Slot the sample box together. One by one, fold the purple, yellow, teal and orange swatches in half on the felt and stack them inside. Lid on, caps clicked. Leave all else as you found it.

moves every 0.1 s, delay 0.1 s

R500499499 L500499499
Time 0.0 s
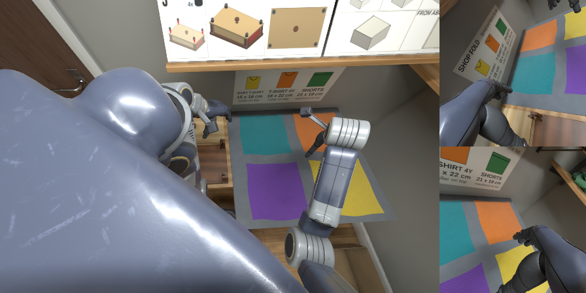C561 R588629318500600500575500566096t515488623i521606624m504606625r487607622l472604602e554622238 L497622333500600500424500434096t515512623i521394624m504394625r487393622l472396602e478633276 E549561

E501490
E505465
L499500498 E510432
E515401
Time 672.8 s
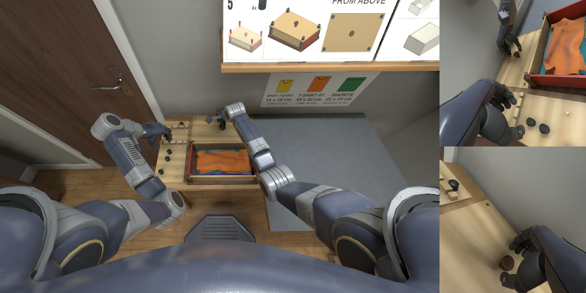C560 R502672379500600500468500595042t515519624i521576625m504577625r487577621l472580609e543621284 L437652338500600500428500430040t515480625i521426625m504426625r487425622l472423609e459629267 E500560

R501506498t500498500i500501500m500501500
R501504499t500504500i500498500m500499500l500499500
R500503499t500500501i500499500
Rt500499500
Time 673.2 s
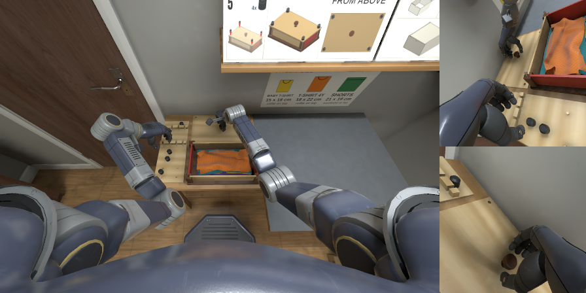C560 R502675379500600500467500594041t515520624i521576625m504576625r487577622l473578609e543622283 L437652338500600500428500430040t515480625i521426625m504426625r487425622l472423609e459629267 E500560

Rt500498500
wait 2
Rt500504500i500496500m500496500r500496500l500496500
Rt500505500m500495500r500495500
Ri500495500m500495500r500495500l500496500
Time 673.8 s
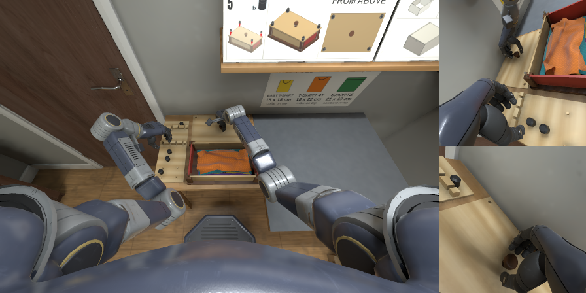C560 R502675379500600500467500594041t515519624i521575625m504575625r487576622l473577609e543622283 L437652338500600500428500430040t515480625i521426625m504426625r487425622l472423609e459629267 E500560

Rt500504500i500495500m500495500r500495500l500495500
Rt500504500m500495500r500495500l500495500
Ri500495500m500495500r500495500l500495500
Rt500504500i500495500m500495500r500495500l500495500
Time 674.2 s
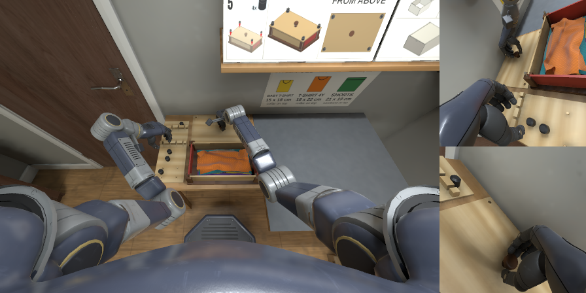C560 R502675379500600500467500594029t515525624i521568625m504568625r487569622l472571609e543622283 L437652338500600500428500430040t515480625i521426625m504426625r487425622l472423609e459629267 E500560

Rt500504500m500499500r500495500l500495500
R501499499t500504500r500495500l500495500
Rt500507498i500496499m500497499r500495500l500495500
Rt501520493i499489496m500492497
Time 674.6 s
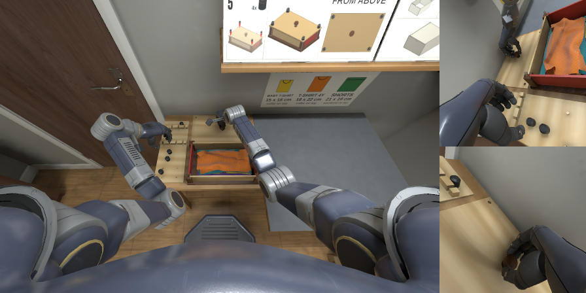C560 R502675379500600500467500594024t515527625i521565626m504566626r487563622l472565609e543622283 L437652338500600500428500430040t515480625i521426625m504426625r487425622l472423609e459629267 E500560

Rt502525491i499486495m500491497
Rt502523492
Rt502523492i499486496m501491497r500499500l500499500
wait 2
R500497499
R501494499
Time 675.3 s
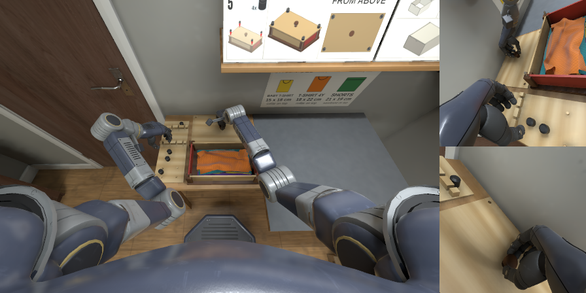C560 R502675379500600500467500594020t515530624i521564625m504565625r487559622l472561609e543622283 L437652338500600500428500430040t515480625i521426625m504426625r487425622l472423609e459629267 E500560

R500490499t502525491i500485495m501490497
R500487499t502528489i499483494m501489496
R500485499t503531487i499481493m501488495
R501485499t503532486i499480493
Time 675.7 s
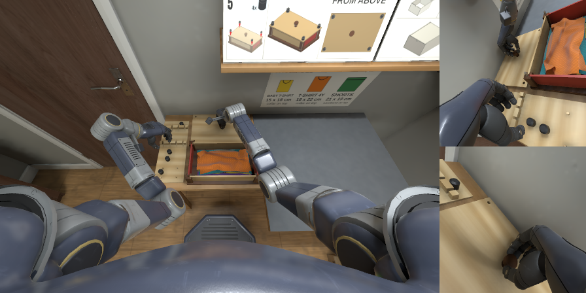C560 R502672379500600500467500594020t515530624i521564625m504565626r487559622l472561609e543622283 L437652338500600500428500430040t515480625i521426625m504426625r487425622l472423609e459629267 E500560

R501486500
R500487500m500487494
R500487499
R500487498
